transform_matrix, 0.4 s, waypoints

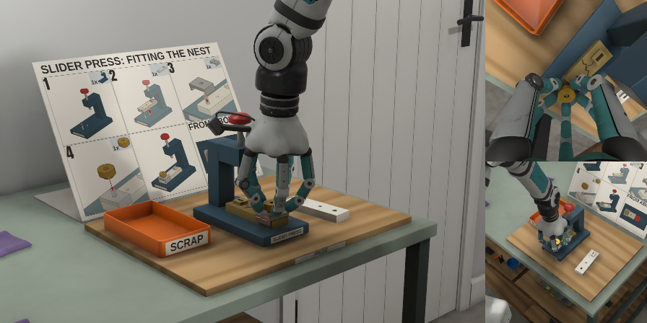R 571 -83 71, 8 -4 -100, -60 -80 -2, 35, tips 0 -25 146, 24 -8 146, 15 21 146, -15 21 146, -24 -8 146. Base. Camera 120 996 475, 41 -87 -28, -91 -42 -1
matrix: 0.796 -0.601 0.076 0.571 -0.600 -0.799 -0.037 -0.083 0.083 -0.017 -0.996 0.071; gripper: 0.035; thumb: 0.000 -0.025 0.146; index: 0.024 -0.008 0.146; middle: 0.015 0.021 0.146; ring: -0.015 0.021 0.146; little: -0.024 -0.008 0.146
base: 0.000 0.000 0.000

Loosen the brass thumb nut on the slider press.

matrix: 0.806 -0.591 0.018 0.571 -0.591 -0.807 -0.009 -0.083 0.020 -0.003 -1.000 0.069; gripper: 0.023; thumb: 0.000 -0.020 0.146; index: 0.022 -0.008 0.147; middle: 0.011 0.015 0.146; ring: -0.011 0.015 0.146; little: -0.019 -0.006 0.146
